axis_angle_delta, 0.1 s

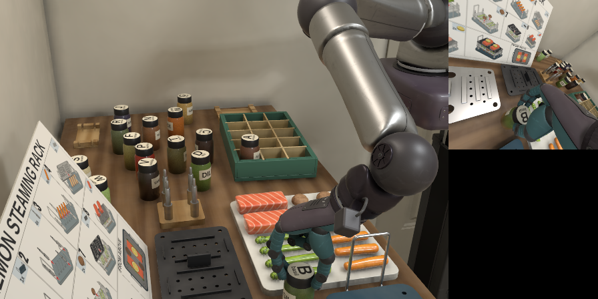R 454 446 940, 0 0 -100, 77 -64 0, 35, tips 15 19 125, 24 68 126, 6 70 126, -10 40 66, -22 40 59. Base. Camera 632 997 1408, -11 -90 -43, -99 12 1

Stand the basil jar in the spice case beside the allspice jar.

position: 0.0 0.0 0.1; gripper: 1.9; thumb: 0.1 1.2 -0.2; index: -0.1 -0.5 -0.1; middle: 0.0 -0.6 -0.2; ring: 0.0 0.0 -0.3; little: 0.1 0.0 -0.2
